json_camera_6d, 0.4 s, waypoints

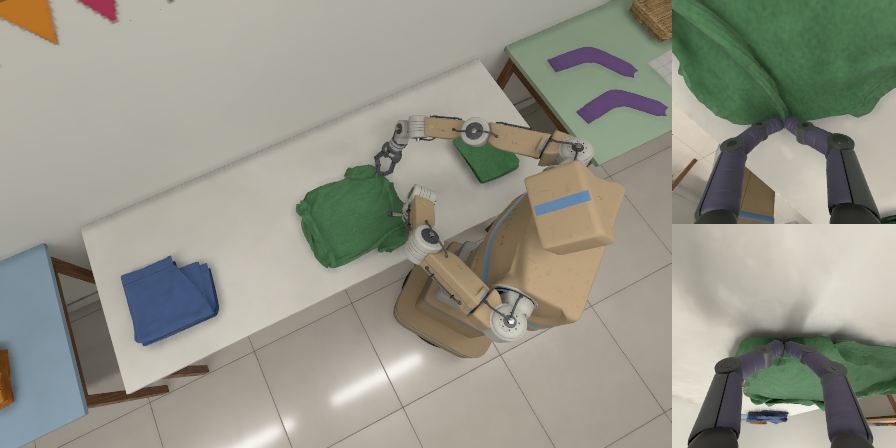R 182 -220 1649, -33 56 76, 62 73 -27, 0, tips 0 -9 143, 0 7 144. L 282 9 1566, 7 33 94, 7 -94 32, 0, tips 0 9 143, 0 -7 144. Base. Camera 1512, -2 -33 -94
{"right": {"position": [0.182, -0.220, 1.649], "rotation": [0.707, -0.383, 0.595, 0.623, 0.735, -0.267], "gripper": 0.000, "thumb": [0.000, -0.009, 0.143], "index": [0.000, 0.007, 0.144]}, "left": {"position": [0.282, 0.009, 1.566], "rotation": [-0.995, -0.046, 0.092, 0.073, -0.944, 0.323], "gripper": 0.000, "thumb": [0.000, 0.009, 0.143], "index": [0.000, -0.007, 0.144]}, "base": [0.000, 0.000, 0.000]}

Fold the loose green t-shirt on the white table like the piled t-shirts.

{"right": {"position": [0.183, -0.228, 1.614], "rotation": [0.696, -0.393, 0.600, 0.634, 0.729, -0.257], "gripper": 0.000, "thumb": [0.000, -0.003, 0.141], "index": [0.000, -0.004, 0.139]}, "left": {"position": [0.279, -0.004, 1.533], "rotation": [-0.995, -0.041, 0.094, 0.069, -0.945, 0.320], "gripper": 0.000, "thumb": [0.000, -0.007, 0.134], "index": [0.000, 0.021, 0.127]}, "base": [0.000, 0.000, 0.000]}
